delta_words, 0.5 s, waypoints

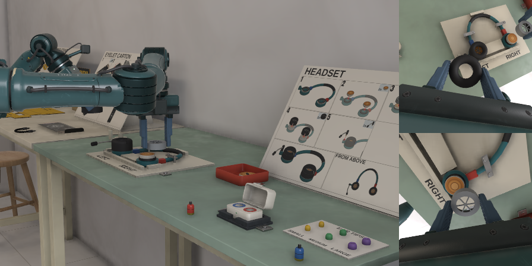R -108 278 1381, 1 100 0, 93 -1 37, 51. L -305 206 1559, 61 79 1, 2 0 -100, 58. Camera 349, 0 18 98, 100 -1 0

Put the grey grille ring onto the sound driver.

R left 25 down 13 away 19 ccw 10 close 4 L right 0 close 9
